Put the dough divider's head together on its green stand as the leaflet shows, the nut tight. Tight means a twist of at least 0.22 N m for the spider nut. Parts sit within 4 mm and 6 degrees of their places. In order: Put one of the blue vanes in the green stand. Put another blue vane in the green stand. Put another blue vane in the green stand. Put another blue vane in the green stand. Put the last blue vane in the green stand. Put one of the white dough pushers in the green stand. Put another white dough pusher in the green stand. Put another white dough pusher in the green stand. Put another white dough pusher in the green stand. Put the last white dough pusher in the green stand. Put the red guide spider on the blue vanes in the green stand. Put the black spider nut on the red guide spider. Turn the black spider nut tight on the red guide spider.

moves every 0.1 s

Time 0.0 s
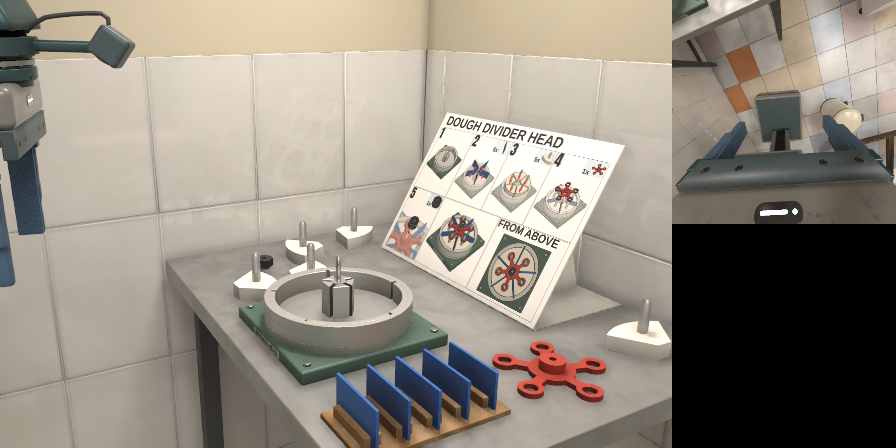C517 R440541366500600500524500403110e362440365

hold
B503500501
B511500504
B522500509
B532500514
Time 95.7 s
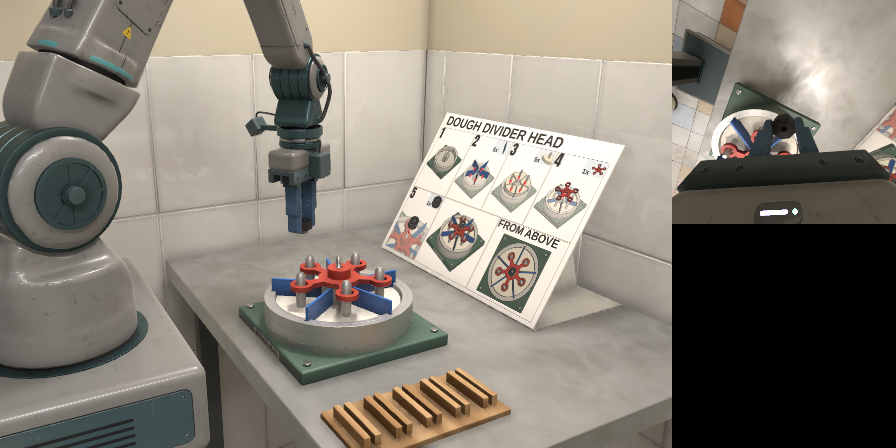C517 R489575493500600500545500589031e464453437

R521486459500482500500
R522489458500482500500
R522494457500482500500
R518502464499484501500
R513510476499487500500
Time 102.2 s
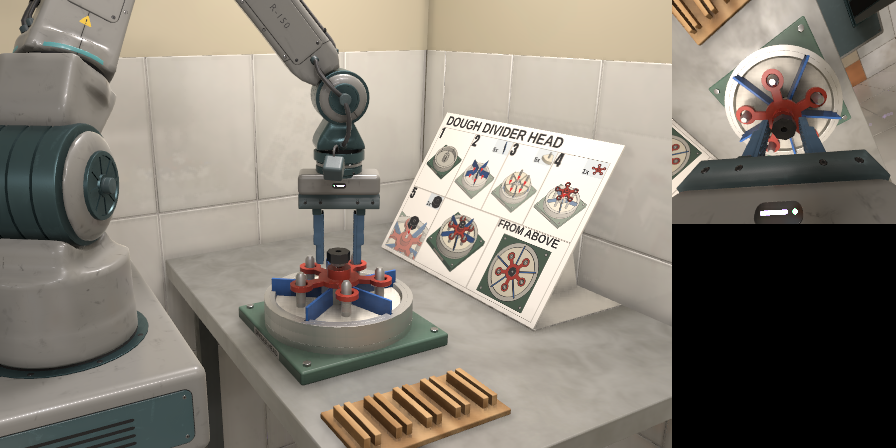C517 R502580468500600499401500490042e445456452

R500500500501448500500
R501499500500448500500
R500499500500448500500
R500500500500448500500e509496489
R500500500500449500500
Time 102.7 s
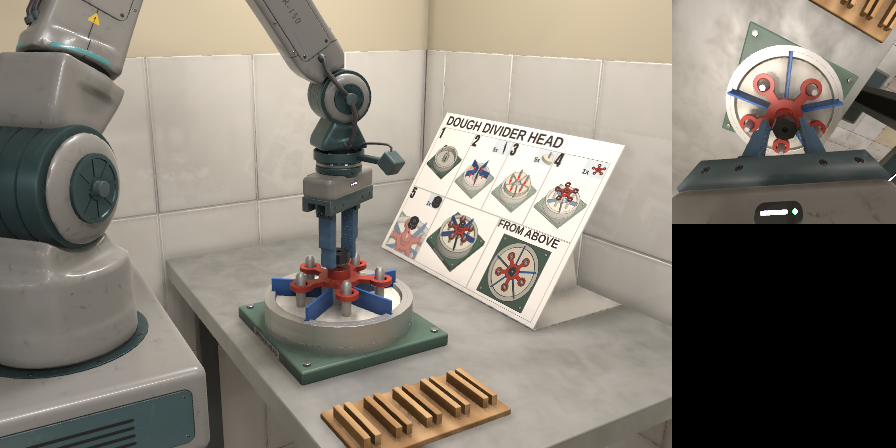C517 R502580468500600500454500411042e451453444

R500500500500449500500
R500500500500448500500
R500500499500448500500
R500500500500449501500
R500500500500449501500
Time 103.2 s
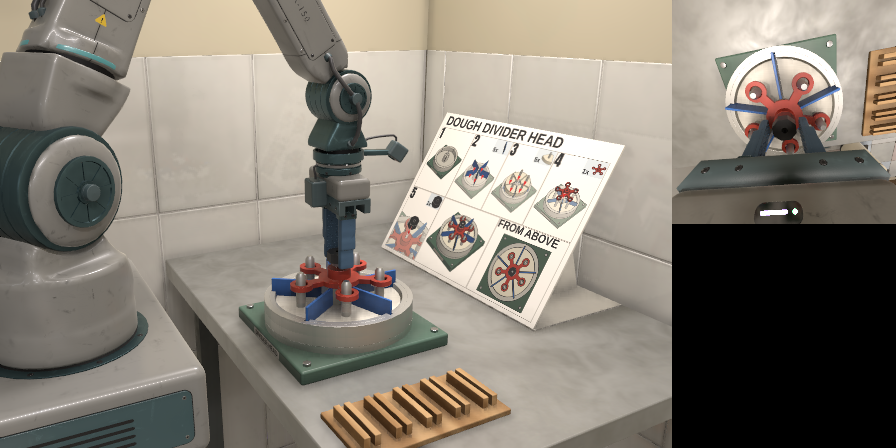C517 R502580468500600500548500412042e457451438

R500500500500448500500
R500499499501448500500
R500499500501449500500
R500500500500449500500
R500500500500448500500
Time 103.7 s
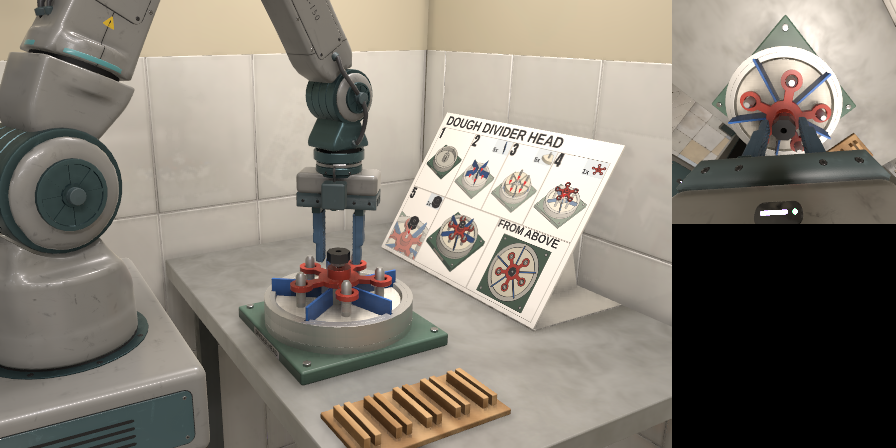C517 R502580468500600500600500491042e463451432

R500500500500448500500e508500493
R500500499500449500500
R500500500500448500500
R500500500500448500500
R500500500500449500500
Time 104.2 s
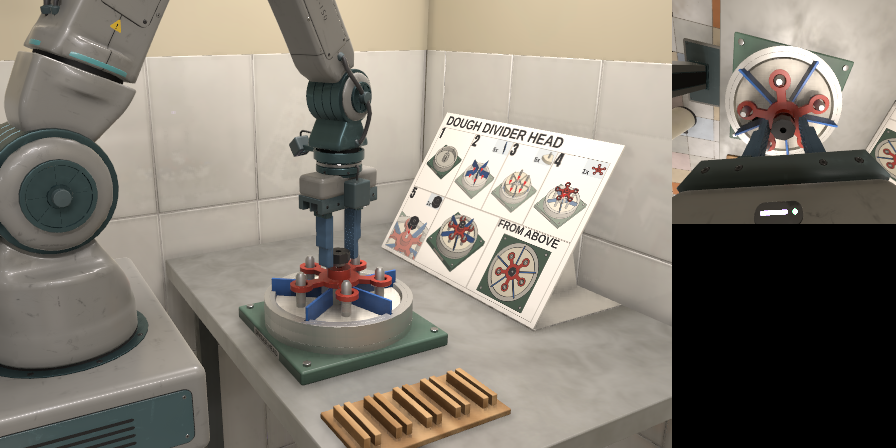C517 R502580468500600500563500578042e468451427

R500500500500449500500
R500500500501448500500
R500500499501448501500
R500500499500449500500
R500500500500460500500
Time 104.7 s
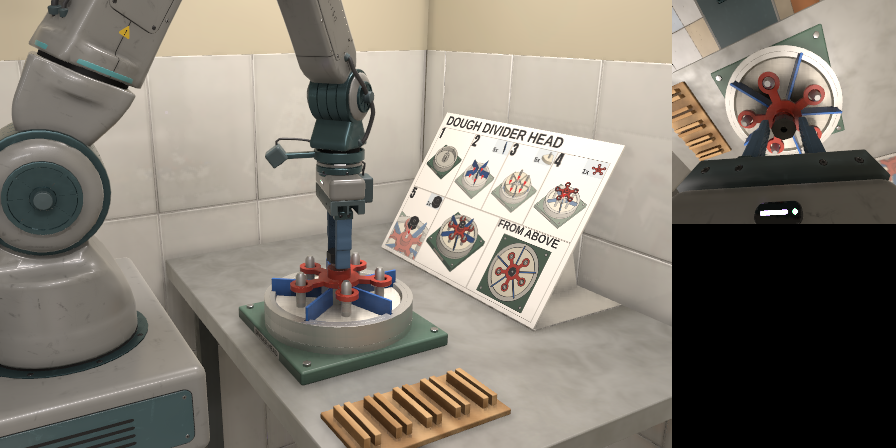C517 R502580468500600500471500596042e474452421

R500500500500481500500
hold
R500500500500500500500
hold
R500500500500500500460
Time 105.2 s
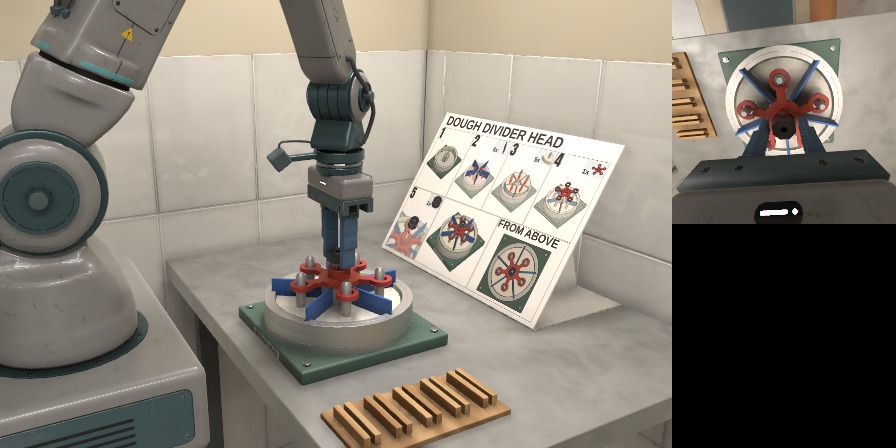C517 R502580468500600500454500589042e475452420

hold
hold
hold
R500500500500512500500e495499505
R500500500500533500500
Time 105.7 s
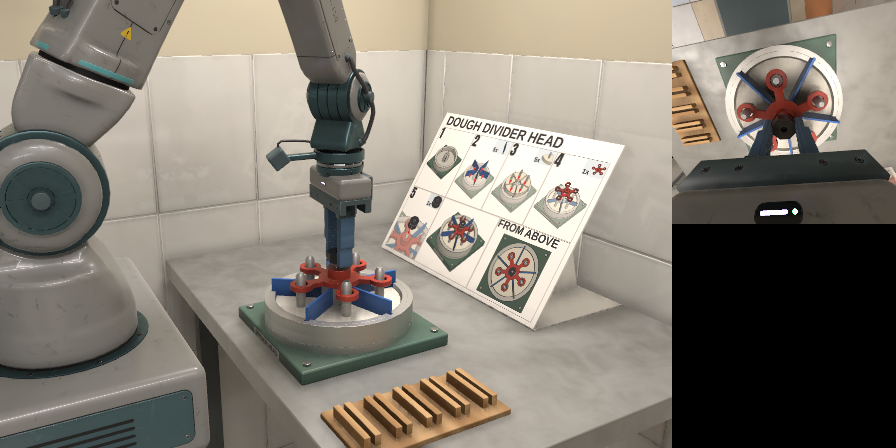C517 R502580468500600500467500594031e474452421

R500500500500547500500
R500500500500551500500
R500500501500552500500
R500500501500552500500
R500500501500552500500
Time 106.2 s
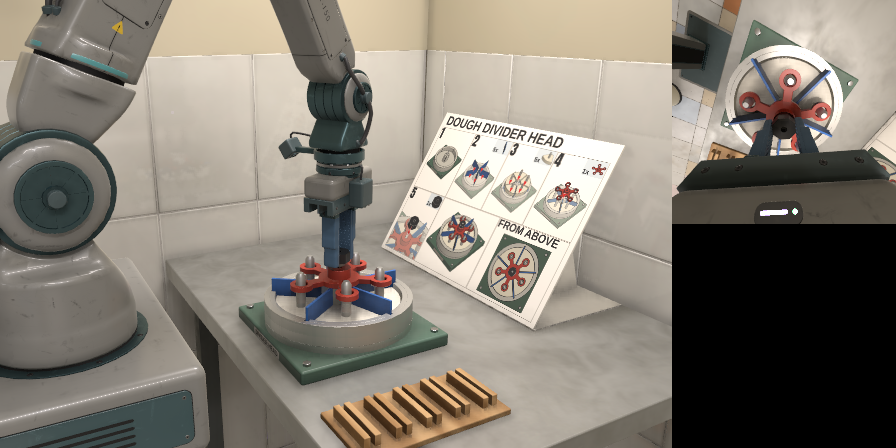C517 R502580468500600500560500580031e469451426

R500500501500552500500
R500500501500551500500
R500500501500551500500
R500500501500552500500e488500513
R500500501500552500500
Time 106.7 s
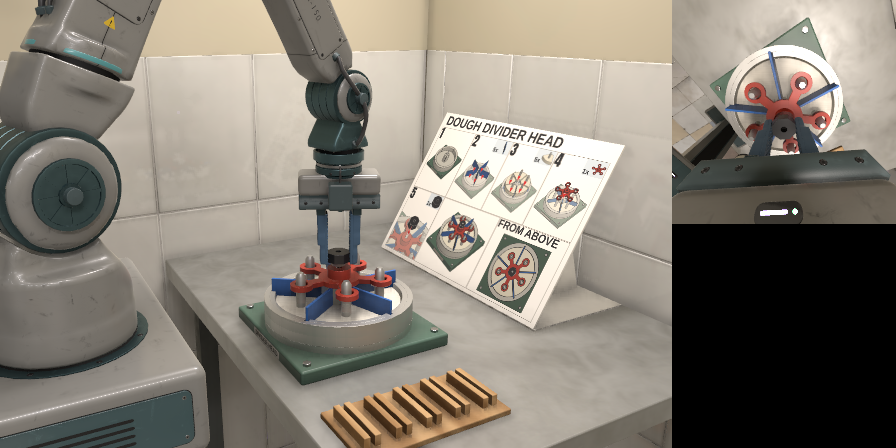C517 R502580467500600500600500495031e463451432

R500500501500552500500
R501500501500552500500
R501500501499552500500
R501500501500551500500
R501500501500551500500
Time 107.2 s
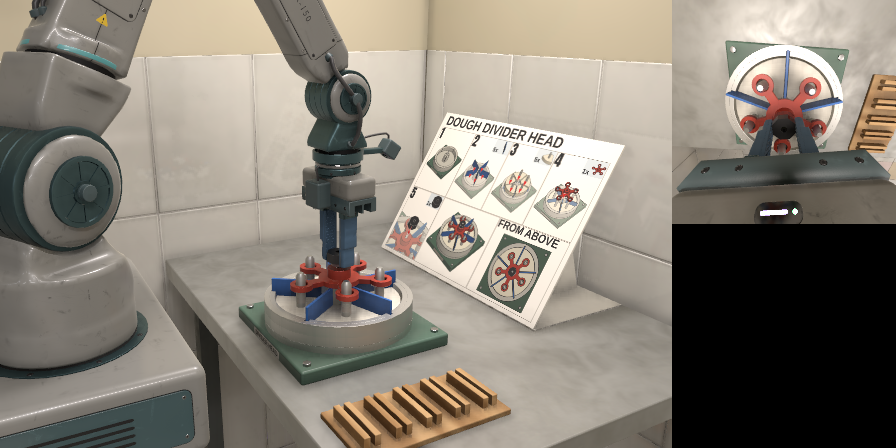C517 R502580468500600500552500415031e458451437

R501500501500552500500
R501500501500552501500
R501500501500552501500
R501500501500552501500
R501500500500552501500e488505515
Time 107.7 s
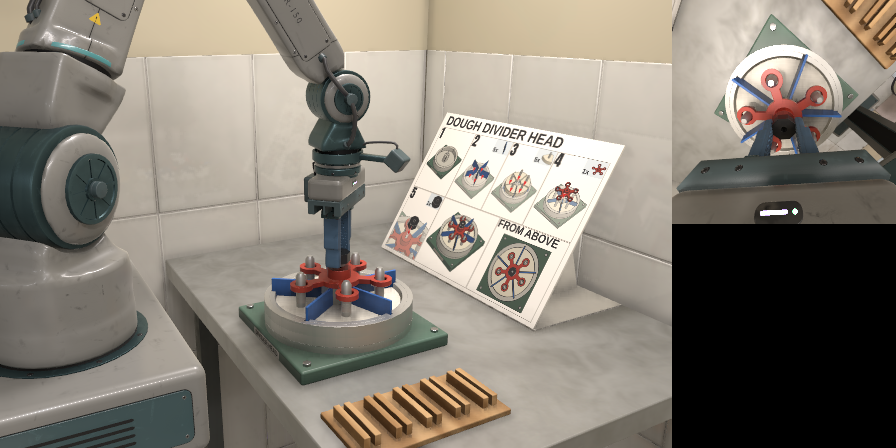C517 R502580468500600500457500410031e453452443

R501500500500552501500
R501500500500552501500
R501500500500552501500
R501500500500551501500
R501500500500551501500
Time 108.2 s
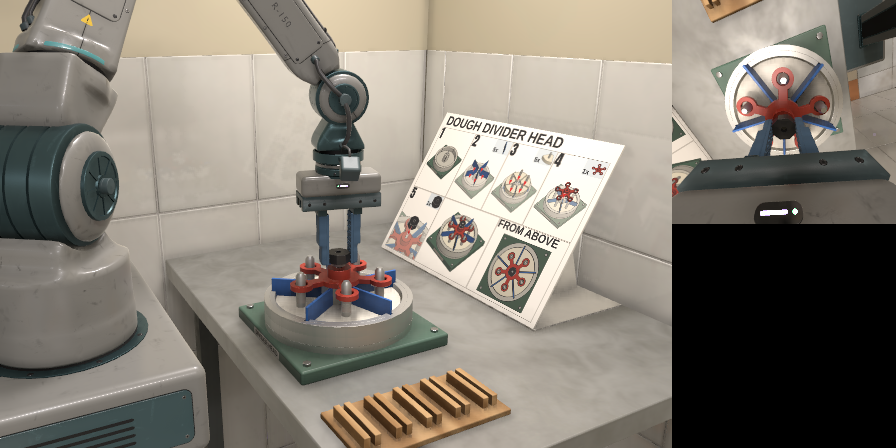C517 R502580468500600500401500485031e446455451

R500500500500552501500
R500500500500540501500
R500500500500519501500
hold
hold
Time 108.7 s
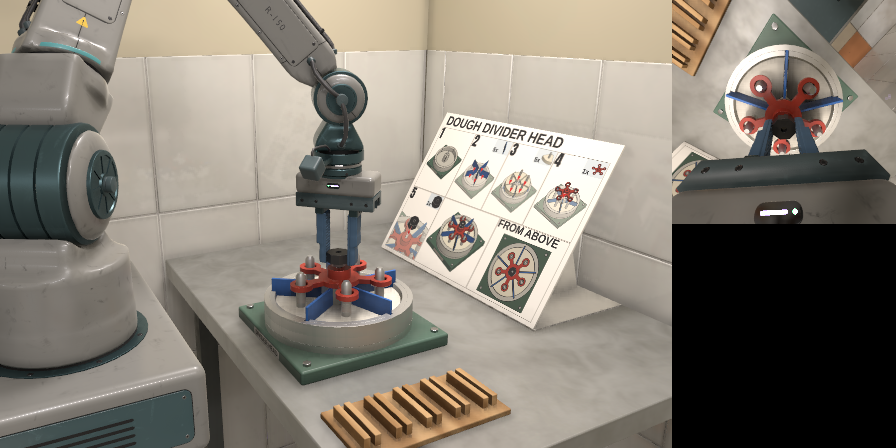C517 R502580468500600500405500531031e442458456

R500500500500500501514
R500500500500500500511
hold
hold
R500500500500496501500
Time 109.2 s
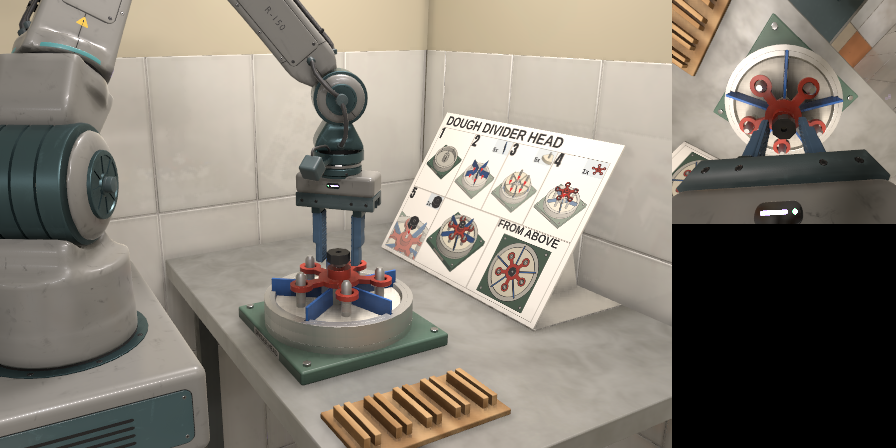C517 R502580468500600500405500530042e442458456

R500500500500478501500
R500499499500459500500
R500499499500450500500
R500500500500448500500
R500500501501448500500e511494487
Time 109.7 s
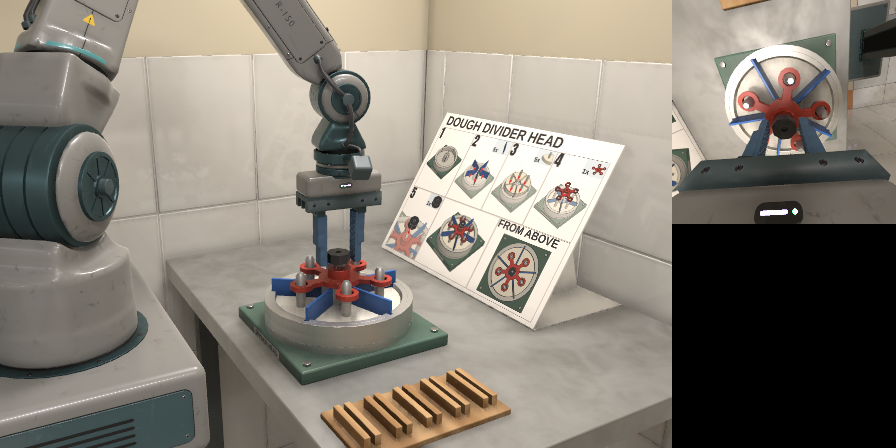C517 R502580468500600500412500452042e447455450

R500500500501448500500
R500499499500448500500
R500500500500448500500
R500500500500449500500
R500500500500449500500
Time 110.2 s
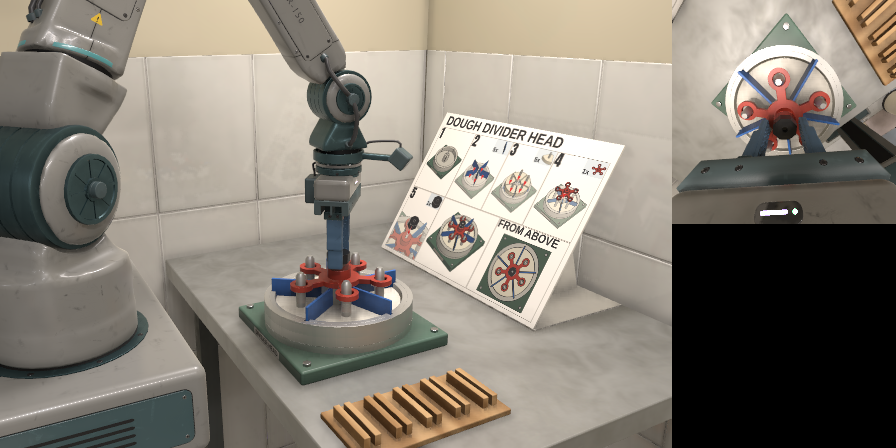C517 R502580468500600500491500400042e453452443

R500499500500448500500
R500499500500448500500
R500500499500449500500
R500500499500449500500
R500500500500448500500
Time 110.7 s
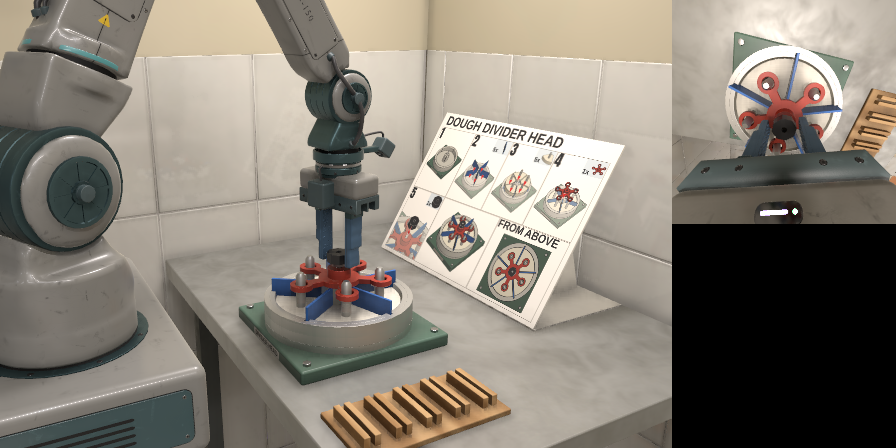C517 R502580468501600500578499437042e459451436

R500500500500448501500
R501500500500449501500
R501500500501449500500
R500500500501448500500e506500492
R499500500500448500500
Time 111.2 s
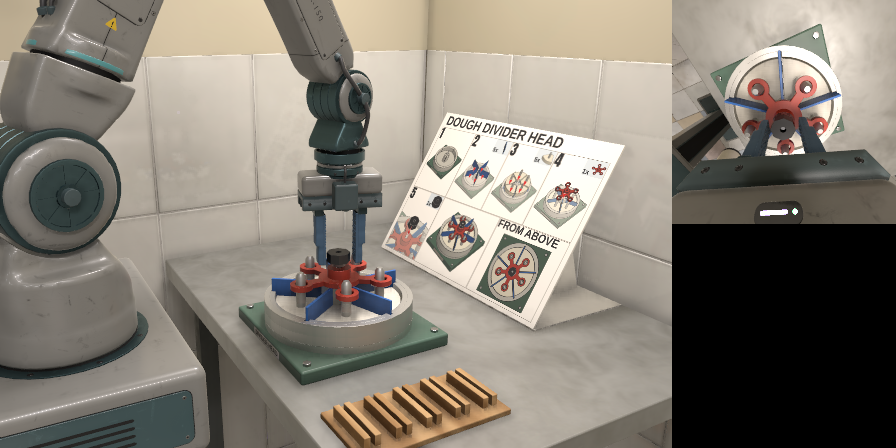C517 R502580468500600500595500530042e464451431

R499500500500448500500
R501500499500449500500
R500500499500449500500
R500500501500448500500
R500500500500448500500
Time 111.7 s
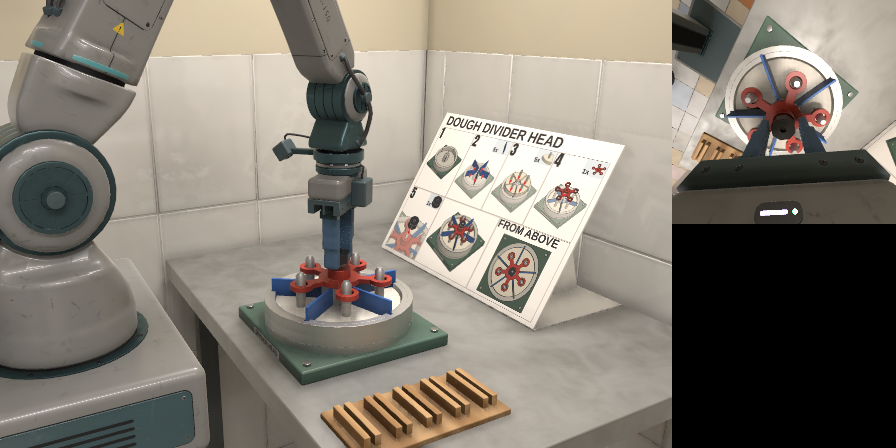C517 R502580468500600500528500596042e469451426

R500500500501449500500
R500500500501449500500
R500500500500452500500
R500500499500470500500
R500500500500490500500
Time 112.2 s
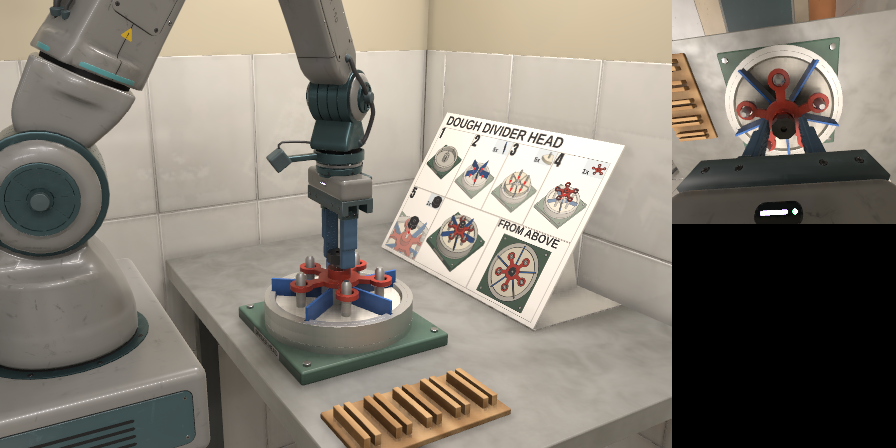C517 R502580468500600500455500589042e475452420

hold
R500500500500500500500
hold
hold
R500499500500500500460
